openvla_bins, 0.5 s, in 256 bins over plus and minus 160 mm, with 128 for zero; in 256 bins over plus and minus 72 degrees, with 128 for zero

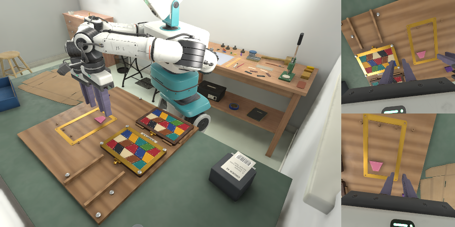R -378 -52 941, -2 79 61, -77 -41 50, 29. L -244 -12 744, 0 79 61, -69 -44 57, 29. Base. Camera 602, 2 -79 -61

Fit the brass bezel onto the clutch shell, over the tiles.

132 140 135 128 129 129 58 49 180 161 128 121 124 59 128 128 128
